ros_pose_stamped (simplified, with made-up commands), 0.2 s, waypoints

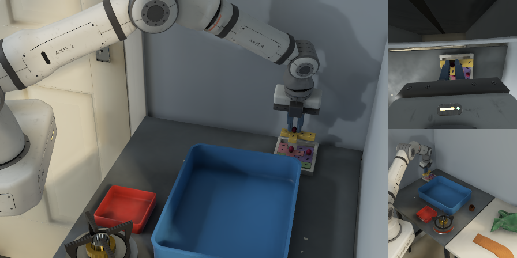R 778 142 846, 7 21 -98, 95 -30 1, 11. Base. Camera 445 -1052 1672, 5 82 -57, 100 -6 0
pose: {position: {x: 0.7779, y: 0.1417, z: 0.8460}, orientation: {x: -0.801, y: -0.588, z: -0.091, w: 0.063}}
gripper: {position: 0.0111}
base: {forward: 0.0000, left: 0.0000, turn_left: 0.000}

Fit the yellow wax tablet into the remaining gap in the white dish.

pose: {position: {x: 0.7783, y: 0.1416, z: 0.8335}, orientation: {x: -0.802, y: -0.587, z: -0.093, w: 0.063}}
gripper: {position: 0.0098}
base: {forward: -0.0001, left: 0.0000, turn_left: 0.000}
